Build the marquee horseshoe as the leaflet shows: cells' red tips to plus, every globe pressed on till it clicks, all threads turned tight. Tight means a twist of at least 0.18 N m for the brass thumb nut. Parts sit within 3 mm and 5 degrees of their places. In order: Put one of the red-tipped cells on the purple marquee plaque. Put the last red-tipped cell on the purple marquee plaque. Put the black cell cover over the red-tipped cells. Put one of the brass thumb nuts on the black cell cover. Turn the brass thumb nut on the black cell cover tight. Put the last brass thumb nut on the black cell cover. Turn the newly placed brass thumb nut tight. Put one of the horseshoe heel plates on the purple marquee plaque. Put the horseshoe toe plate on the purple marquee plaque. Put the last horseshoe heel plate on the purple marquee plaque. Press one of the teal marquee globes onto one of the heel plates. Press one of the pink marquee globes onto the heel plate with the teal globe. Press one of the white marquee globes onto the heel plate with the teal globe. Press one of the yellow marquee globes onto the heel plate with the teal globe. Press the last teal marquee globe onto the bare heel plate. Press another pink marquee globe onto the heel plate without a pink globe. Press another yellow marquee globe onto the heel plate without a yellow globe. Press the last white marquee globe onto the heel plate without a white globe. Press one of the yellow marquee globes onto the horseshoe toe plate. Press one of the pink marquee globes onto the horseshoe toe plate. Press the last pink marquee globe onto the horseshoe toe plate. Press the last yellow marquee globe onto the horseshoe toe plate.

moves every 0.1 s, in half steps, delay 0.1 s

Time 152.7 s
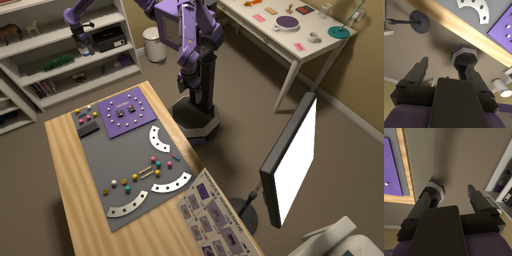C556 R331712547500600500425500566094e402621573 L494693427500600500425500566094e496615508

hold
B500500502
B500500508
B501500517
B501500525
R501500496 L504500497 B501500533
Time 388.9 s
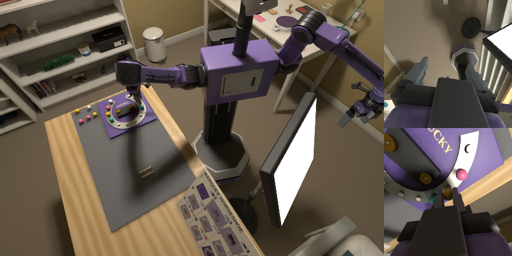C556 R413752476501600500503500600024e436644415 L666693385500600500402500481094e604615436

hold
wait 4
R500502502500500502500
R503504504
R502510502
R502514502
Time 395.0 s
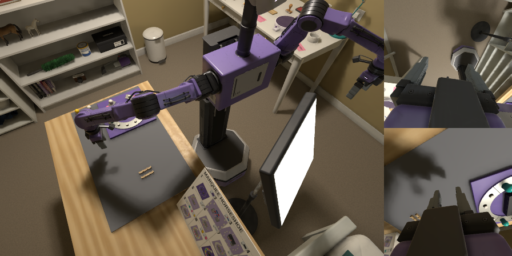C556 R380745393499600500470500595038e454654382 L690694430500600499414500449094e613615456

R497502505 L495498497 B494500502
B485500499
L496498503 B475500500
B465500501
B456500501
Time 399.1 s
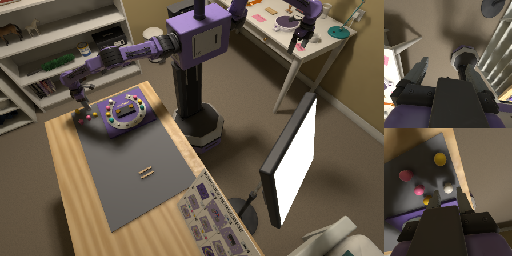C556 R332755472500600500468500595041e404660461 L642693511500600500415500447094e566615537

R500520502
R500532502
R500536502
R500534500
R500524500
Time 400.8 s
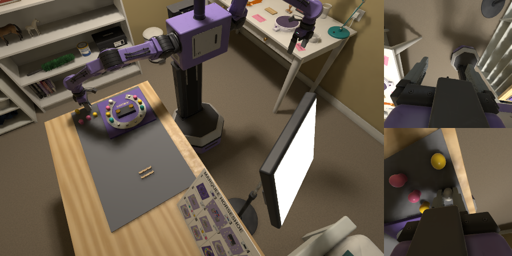C556 R331763472500600499468500595024e403664461 L642693511500600500415500447094e566615537

R504442501
R513420506
R534410513
R560416521
R589438529
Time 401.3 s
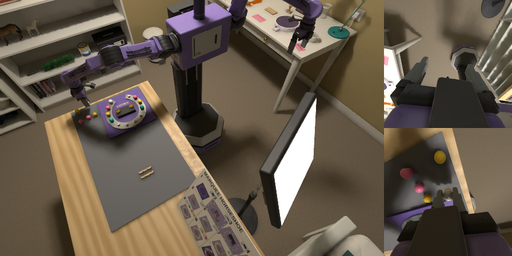C556 R332753472499600499468500595024e407657459 L642693511500600500415500447094e566615537

R609460536
R621482540e575440476
R628492541
R630498543
R630502543
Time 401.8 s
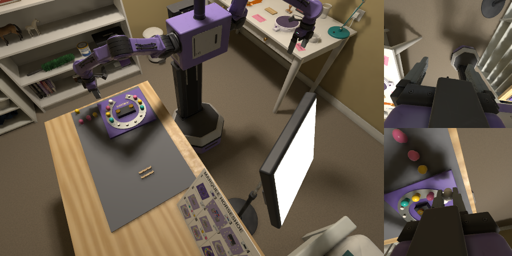C556 R354743480499600499468500595024e421642455 L642693511500600500415500447094e566615537

R628502545
R628506543e564466496
R621514540
R609526536
R583540528
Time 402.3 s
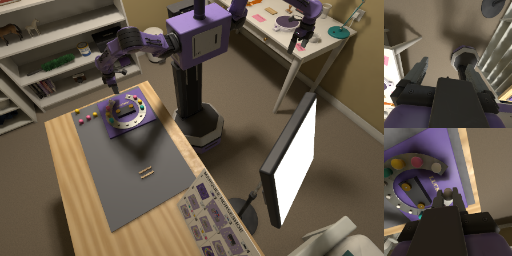C556 R381743488499600499468500595024e435634454 L642694511500600500415500447094e566615537

R556548520
R530544512
R513534506502500500500
R506520501
hold
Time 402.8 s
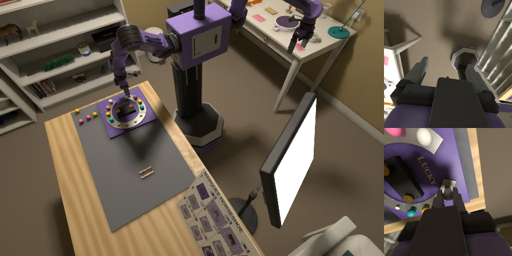C556 R392751492500600499468500595024e433633455 L642693511500600500415500447094e566615537

hold
hold
hold
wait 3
R502504498
R502508498
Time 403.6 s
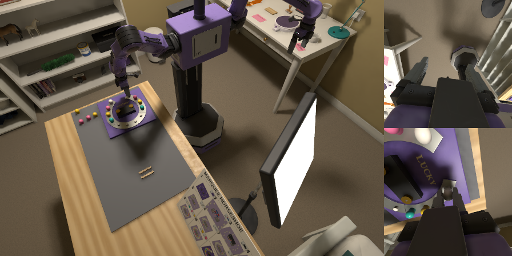C556 R393753492499600500468500595024e433634455 L642693511500600500415500447094e566615537

R502514500
R500518500
R500520500
R500522500
R500520500
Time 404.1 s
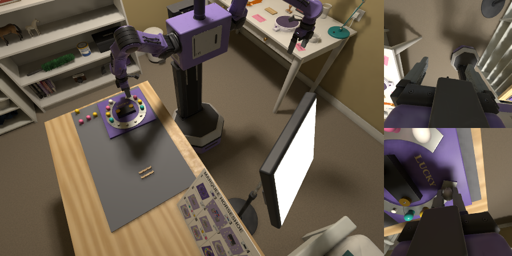C556 R393756492500600500468500595024e430635456 L642693511500600500415500447094e566615537

R500520500
R500522500
R500522500500500498500
R500520500
R500512500
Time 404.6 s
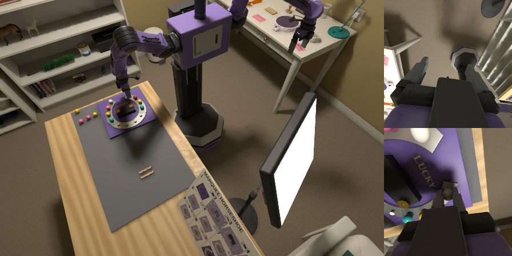C556 R393757492499600500468500595024e429635456 L643694511500600499415499447094e566615537

R500502500
R500498500
R500496500
hold
hold
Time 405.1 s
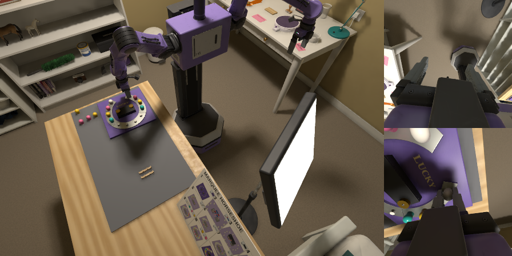C556 R393757492500600500468500595024e429635456 L642693511500600500415500447094e566615537

hold
R500500500
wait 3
R500500500500500500514
hold
hold
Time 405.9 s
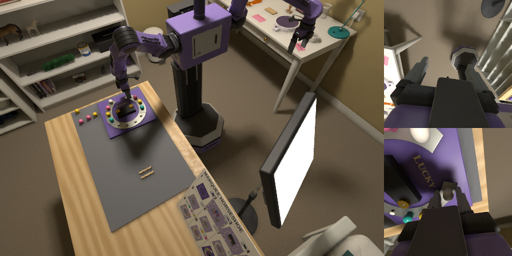C556 R393757492500600500468500595038e429635456 L642693511500600500415500447094e566615537

hold
R500494500
R500480502
R498464498
R491448493
R475444482500500498503
R448452463
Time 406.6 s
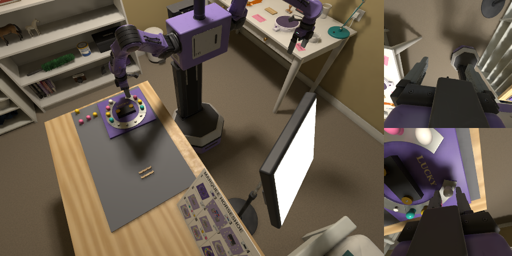C556 R392752491499600500468500595038e433633456 L642693511500600500415500447094e566615537

R421466445e506514485
R402482430500500500500e485526484
R393492423e470534486
R391496419e458536490
R391498421e452540493
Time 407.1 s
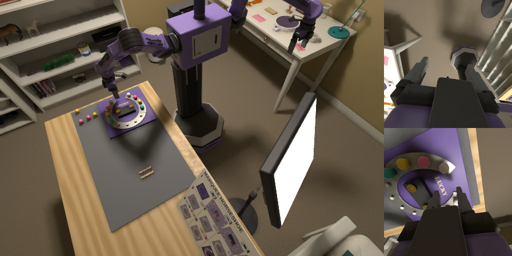C556 R377745480500600500468500595041e434635453 L642693511500600500415500447094e566615537

R391500421e447544496
R393506423e443548498
R398516426e439554501
R411530435
R434544451
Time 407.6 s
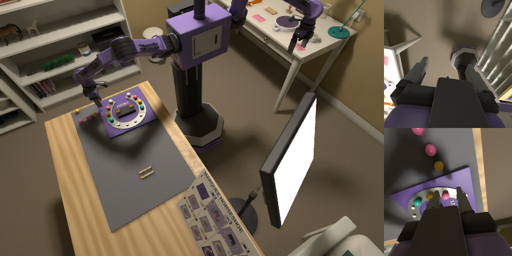C556 R354746464501600501468500595041e423645452 L642693511500600500415500447094e566615537

R457548468
R477542483
R489530492
hold
hold
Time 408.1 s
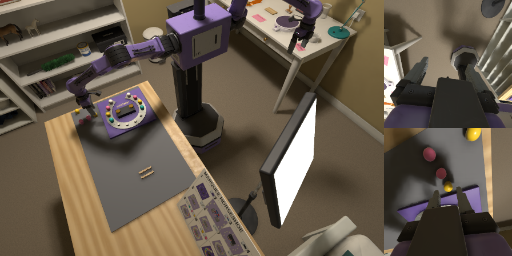C556 R345754457501600500468500595041e415653453 L642693511500600500415500447094e566615537

hold
hold
hold
R500510502
R498520502
R499532504
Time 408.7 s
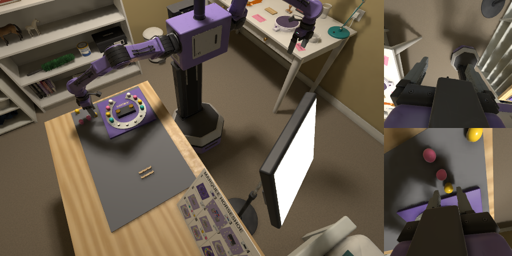C556 R345755457500600500468500595041e415654453 L642693511500600500415500447094e566615537

R498538502
R500534502
R500526500
hold
R500506500
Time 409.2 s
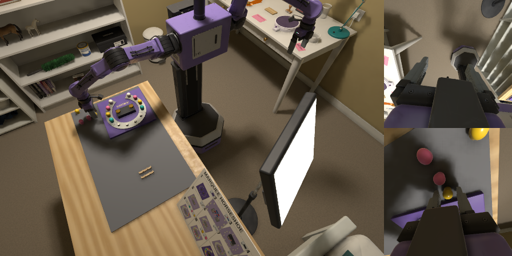C556 R345761458500600500468500595041e412657454 L642693511500600500415500447094e566615537

hold
hold
R500500500500502500460
hold
hold
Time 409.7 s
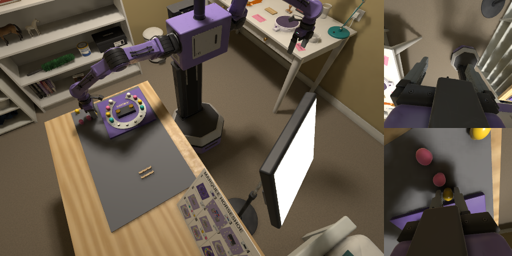C556 R344763458500600500468500595024e412658454 L642693511500600500415500447094e566615537

hold
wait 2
R502486500
R502468500
R506438497
R515414492
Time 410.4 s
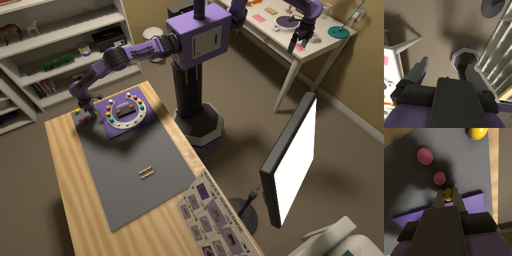C556 R345760458500600500468500595024e413657454 L642693511500600500415500447094e566615537

R540408482
R568416467
R594442451e593444476
R613466442e599454475
R622488437e602464477
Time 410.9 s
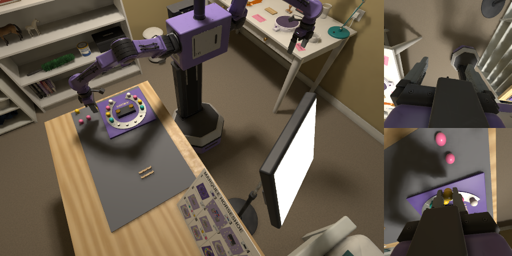C556 R356744452499600499468500595024e425645451 L642693511500600500415500447094e565615537

R626500436e601470483
R620512439e591478486
R611522443e579488488
R588538454e553500488
R562548468e526510488
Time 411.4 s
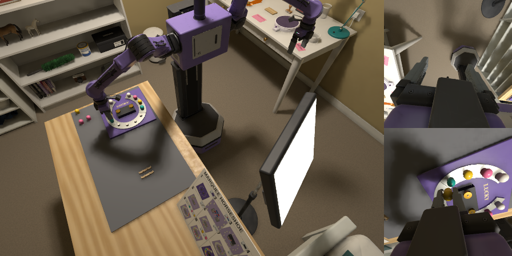C556 R378744440499600500468500595024e445639447 L642693511500600500415500447094e565615537

R536548482e506514489
R517536491e497514492
R506522497
hold
hold
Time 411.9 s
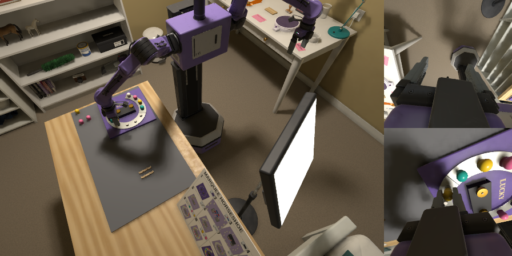C556 R386753436500600500468500595024e448641445 L642693511500600500415500447094e566615537

hold
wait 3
R500502500
R500504500
R500510500
R500514500
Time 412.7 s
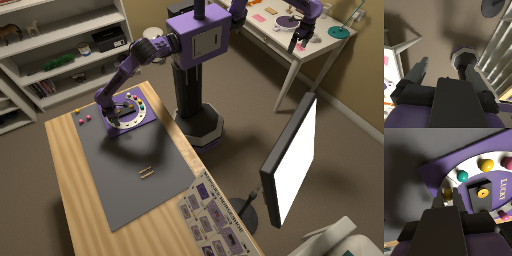C556 R386753435500600500468500595024e448642445 L642693511500600500415500447094e566615537

R500518500
R500520500
R500522500
R500522500
R500520500
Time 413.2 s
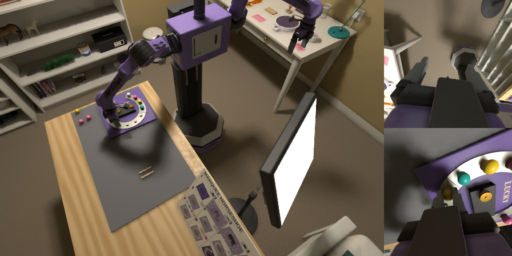C556 R386757435500600500469500595024e446643444 L642693511500600500415500447094e566615537

R500522500
hold
hold
R500512500
R500504500
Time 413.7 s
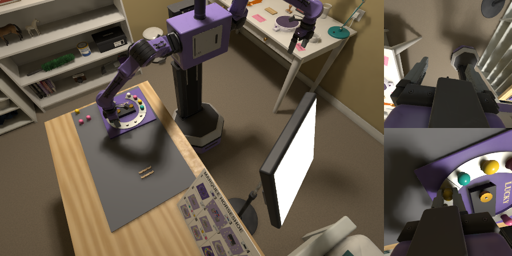C556 R386757435499600500468500595024e446644444 L643694512500600499415499447094e566615537

R500500500
R500496500
hold
hold
hold
R500496500500500498514
